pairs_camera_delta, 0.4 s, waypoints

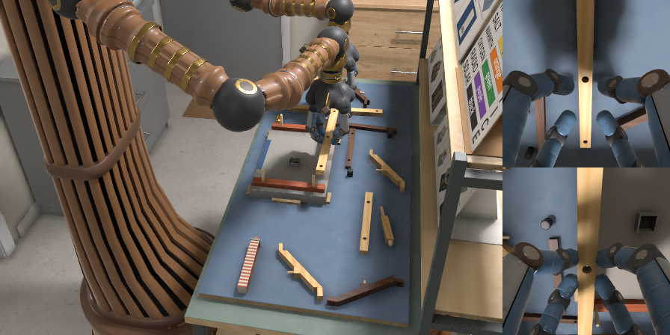R 219 -92 1620, 5 80 60, -54 -48 69, 30, tips 0 -24 179, 25 2 178, 1 25 178, -24 -2 178. L 280 -246 1872, 6 79 61, -56 -48 68, 45, tips 0 32 179, 33 0 179, 0 -33 179, -33 0 179. Base. Camera 1052, -5 -79 -61

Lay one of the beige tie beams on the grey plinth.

R: position x=-3 y=+1 z=+0 rotation rx=+0.6 ry=+0.1 rz=-0.4 grip=-15 thumb thumb_x=+0 thumb_y=+8 thumb_z=-4 index index_x=-9 index_y=-6 index_z=-5 middle middle_x=-5 middle_y=-9 middle_z=-4 ring ring_x=+5 ring_y=+5 ring_z=-3 | L: position x=+0 y=+0 z=-1 rotation rx=+0.1 ry=+0.0 rz=+0.0 grip=-1 thumb thumb_x=+0 thumb_y=+0 thumb_z=+0 index index_x=+1 index_y=+0 index_z=+0 middle middle_x=+0 middle_y=-1 middle_z=+0 ring ring_x=-1 ring_y=+0 ring_z=+0 | base forward=+0 left=+0 turn_left=+0.0
